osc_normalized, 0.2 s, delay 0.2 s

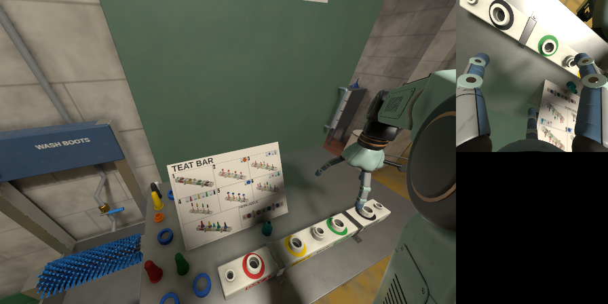R 267 -310 205, 0 0 -100, 0 100 0, 142, tips 0 -82 147, 71 41 147, -71 41 147. Base. Camera 75 177 574, 77 -29 -57, -36 -93 0

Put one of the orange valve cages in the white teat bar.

[0.000, 0.000, 0.000, 0.000, 0.000, 0.000, -1.00, 0.000, 0.000, 0.000, 0.000, 0.000, 0.000, 0.000, 0.000, 0.000, 0.041, -0.020, 0.000]
